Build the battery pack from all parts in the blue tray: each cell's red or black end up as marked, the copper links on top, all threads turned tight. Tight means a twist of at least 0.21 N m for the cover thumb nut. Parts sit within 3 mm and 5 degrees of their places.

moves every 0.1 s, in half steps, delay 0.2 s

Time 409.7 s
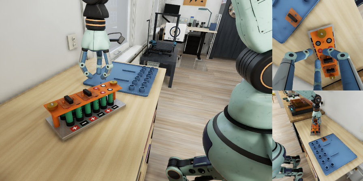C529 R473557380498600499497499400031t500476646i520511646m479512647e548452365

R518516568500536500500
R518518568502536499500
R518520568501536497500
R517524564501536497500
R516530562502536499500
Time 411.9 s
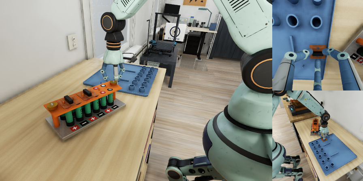C529 R481581413500600500433500426031t500476646i520511646m479512647e539462380

R500502500
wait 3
R500502500t500504500i496498500m504498500
hold
R500502500t500504500i496498500m504498500
Rt500504500i496498500m504497500
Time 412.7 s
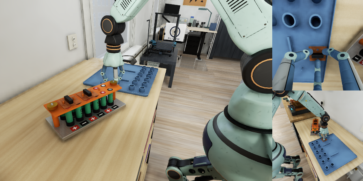C529 R481583412500600500433500426027t500478646i519511647m481511647e539463380

Rt500504500i496498500m504497500
Rt500504500i496498500m504497500
Rt500505500i495497500m501500500
Rt500505500i500500499m500500499
Rt500501500i498499499m503498499
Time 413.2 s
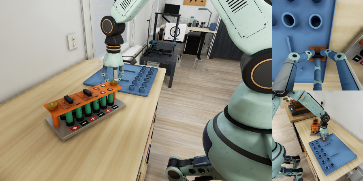C529 R481583412500600500433500426017t500484647i514508647m485508647e539463380

Rt500502498i495498497m508495496
Rm508495497
hold
R500498500t500503499i495499499m506497498
R500492500i495500499
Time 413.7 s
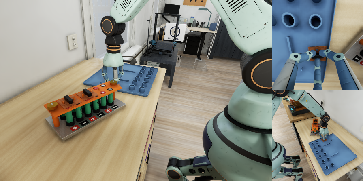C529 R481583412500600500433500426014t500486646i512506646m485508647e538463380

R500482500
R500476500
R500480500
R500486500
hold
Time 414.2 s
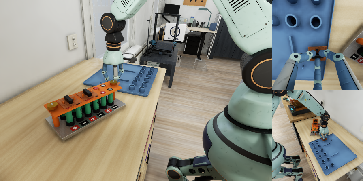C529 R481579412500600500433500426013t500486646i512506646m485509648e540461379

hold
hold
R500486500500494500500
R499472498500488500500i496501499m507496497
R499456490498478501500
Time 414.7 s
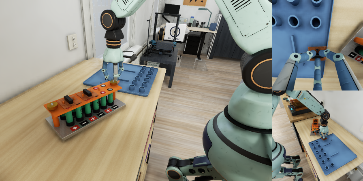C529 R481577412500600500433500426013t500486646i512506646m485509648e541460379

R498448482498468501500
R499448471498464501500
R496454463498466501500
R497462457498466501500
R497466451496464501500
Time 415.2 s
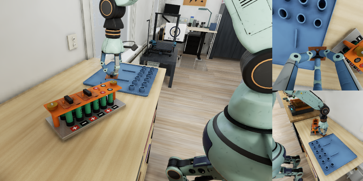C529 R481565407499600499454499411013t500486646i512506646m485509648e547455374

R496472449496464501500
R495476447499464503500
R495480445499464503500
R496482442496466501500
R496484442496466501500
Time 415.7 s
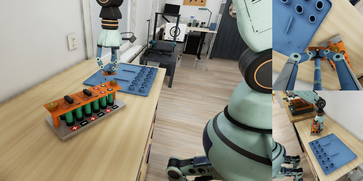C529 R479557393498600497487497401013t500486646i512506646m485509648e551451368

R494488443499464503500
R494496443499464503500
R495506447497468503500
R496520463497476503500
R498528482498484501500t500501499m507495496
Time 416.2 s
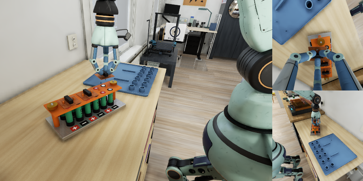C529 R478554377498600495521495402013t500486646i511506646m485509648e553449364

R500524494500492500500
R500514500t500502499i496498498m507496497
R501506502
hold
R500500500
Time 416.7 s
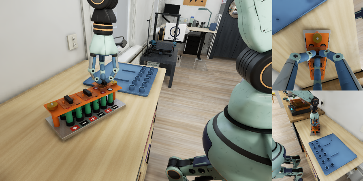C529 R477560374498600494531495405013t500486646i511505646m485508647e551450364

hold
hold
R500504500
R500508500498500501500
R500510500
R500512500
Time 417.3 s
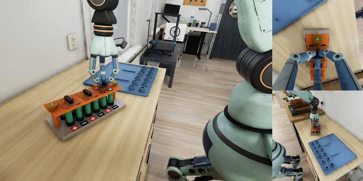C529 R477561374497600493531494405013t500486646i512505646m485508647e551450364

R500512500
R500510500
R500506500i496501499
hold
hold
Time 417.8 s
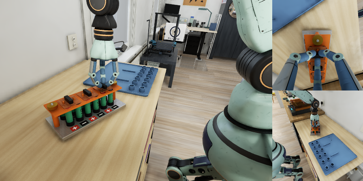C529 R477563374497600493531494405013t500486646i511505646m485508647e549451364

Ri497500499m505497498
R500498500t500501500i499500500m502499500
R500496500t500499500i501500500m499501500
R500494500t500496500i503502500m497502500
R500490500t500494500i505503500m496502499
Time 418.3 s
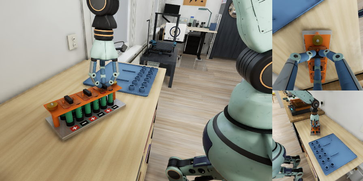C529 R477563374497600493531494405015t500485646i512505646m484509648e550451364

R500482500t500484500i515510500m487507499
R500472500502500499500t500480500i519512500m484509499
R500458500504500499500i515510500
R500434500506500498500t500492500
R500416500508500498500m498502500
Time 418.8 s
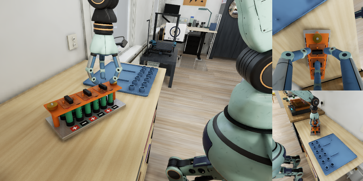C529 R477556374498600495531496405054t500465646i530517646m469517647e553449363

R500424500508500498500
R500444500505500496500
R500468500
R500486500
hold
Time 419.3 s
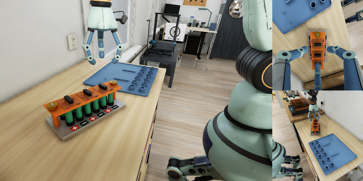C529 R478539374500600500531500405060t500462646i533519646m467519647e558446362

hold
hold
hold
hold
hold
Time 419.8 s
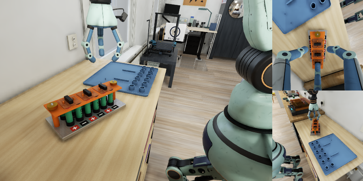C529 R478539374500600499531500405060t500462646i533519646m467519647e559446362

hold
hold
hold
hold
hold
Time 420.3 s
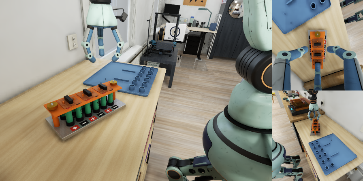C529 R478539374500600499531500405060t500462646i533519646m467519647e559446362

done
